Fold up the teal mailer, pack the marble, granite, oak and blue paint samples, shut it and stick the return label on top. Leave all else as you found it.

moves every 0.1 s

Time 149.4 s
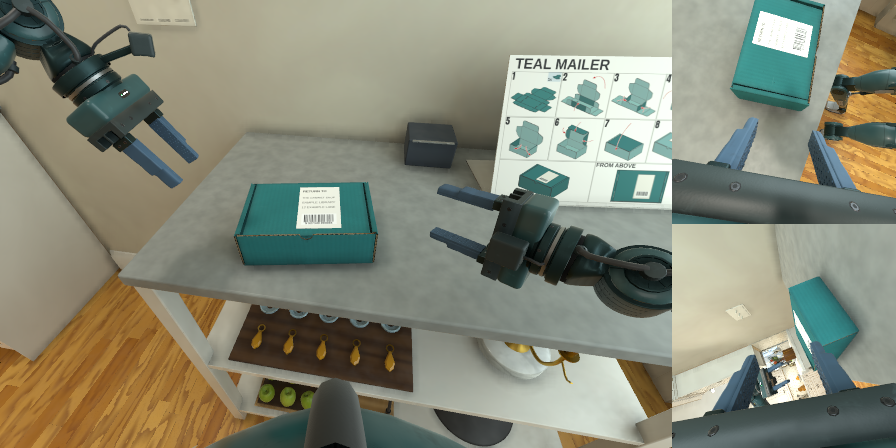C542 R537569333428515568500598479060e635540252 L443561347550586501502500400059e383531281 E500542

done
